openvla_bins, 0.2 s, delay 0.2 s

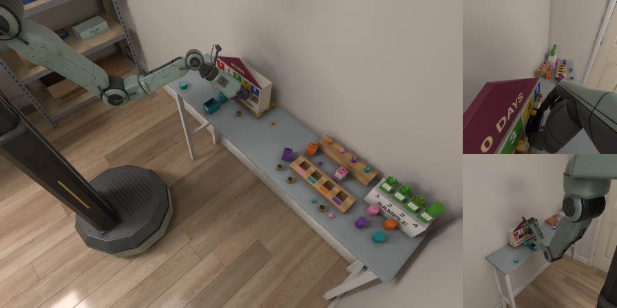R 47 -276 1257, 44 15 89, 65 63 -43, 27, tips 19 24 148, 20 87 150, 8 54 75, -14 52 67. Base. Camera 1008, -2 -55 -83

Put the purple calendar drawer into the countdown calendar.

128 128 128 128 128 128 65 128 126 128 128 130 128 128 128 128 128 128 128 128 128 128
